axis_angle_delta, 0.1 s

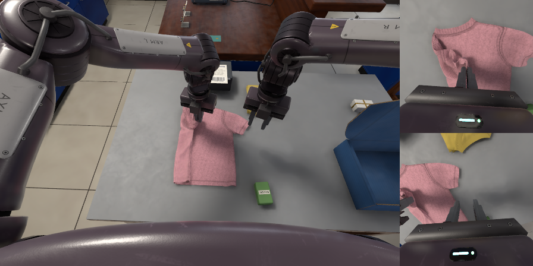R 471 -183 122, 0 0 -100, -38 -92 0, 31. L 544 2 52, 0 0 -100, -32 -95 0, 3. Base. Head 0 57. Camera 127 -2 606, 54 0 -84, 0 -100 0

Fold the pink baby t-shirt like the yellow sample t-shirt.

right position: 0.0 0.0 0.0
left position: -0.1 0.5 1.1; rotation: 0.10 0.13 -0.99 0.4; gripper: 0.1
base: 0.0 0.0 0.0
